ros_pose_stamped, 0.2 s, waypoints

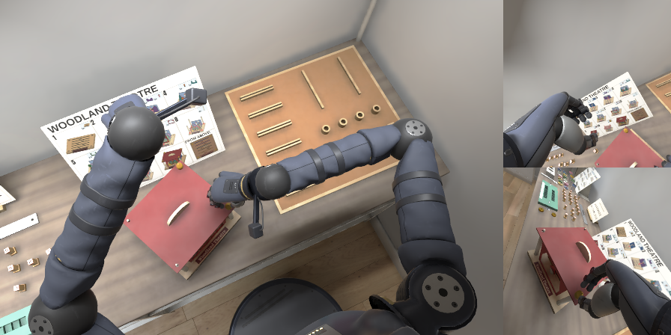R 468 -46 182, 0 0 -100, 70 72 0, 14, tips 15 33 124, 23 62 125, 6 63 125, -10 40 65, -22 39 59. L 610 25 446, 0 0 -100, -100 0 0, 30, tips 15 -24 124, 21 -69 126, 4 -69 125, -12 -70 122, -27 -72 109. Base. Camera 249 27 1083, 28 -19 -94, -56 -83 0
right_pose: {position: {x: 0.4677, y: -0.0461, z: 0.1818}, orientation: {x: -0.375, y: -0.927, z: 0.002, w: 0.002}}
right_gripper: {position: 0.0145}
right_thumb: {thumb_x: 0.0154, thumb_y: 0.0333, thumb_z: 0.1238}
right_index: {index_x: 0.0233, index_y: 0.0625, index_z: 0.1252}
right_middle: {middle_x: 0.0063, middle_y: 0.0630, middle_z: 0.1245}
right_ring: {ring_x: -0.0098, ring_y: 0.0404, ring_z: 0.0650}
right_little: {little_x: -0.0217, little_y: 0.0389, little_z: 0.0588}
left_pose: {position: {x: 0.6096, y: 0.0251, z: 0.4464}, orientation: {x: 0.707, y: -0.707, z: 0.000, w: 0.000}}
left_gripper: {position: 0.0297}
left_thumb: {thumb_x: 0.0151, thumb_y: -0.0244, thumb_z: 0.1244}
left_index: {index_x: 0.0210, index_y: -0.0688, index_z: 0.1256}
left_middle: {middle_x: 0.0041, middle_y: -0.0692, middle_z: 0.1254}
left_ring: {ring_x: -0.0124, ring_y: -0.0702, ring_z: 0.1217}
left_little: {little_x: -0.0274, little_y: -0.0723, little_z: 0.1093}
base: {forward: 0.0000, left: 0.0000, turn_left: 0.000}

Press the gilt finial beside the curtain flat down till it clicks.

right_pose: {position: {x: 0.4677, y: -0.0467, z: 0.1835}, orientation: {x: -0.375, y: -0.927, z: -0.001, w: 0.000}}
right_thumb: {thumb_x: 0.0155, thumb_y: 0.0323, thumb_z: 0.1242}
right_index: {index_x: 0.0244, index_y: 0.0621, index_z: 0.1251}
right_middle: {middle_x: 0.0063, middle_y: 0.0627, middle_z: 0.1244}
right_ring: {ring_x: -0.0098, ring_y: 0.0405, ring_z: 0.0661}
right_little: {little_x: -0.0214, little_y: 0.0389, little_z: 0.0592}
left_pose: {position: {x: 0.6097, y: 0.0249, z: 0.4464}, orientation: {x: 0.707, y: -0.707, z: 0.000, w: 0.000}}
left_gripper: {position: 0.0292}
left_thumb: {thumb_x: 0.0152, thumb_y: -0.0244, thumb_z: 0.1245}
left_index: {index_x: 0.0209, index_y: -0.0690, index_z: 0.1256}
left_middle: {middle_x: 0.0041, middle_y: -0.0691, middle_z: 0.1254}
left_ring: {ring_x: -0.0125, ring_y: -0.0701, ring_z: 0.1217}
left_little: {little_x: -0.0273, little_y: -0.0721, little_z: 0.1093}
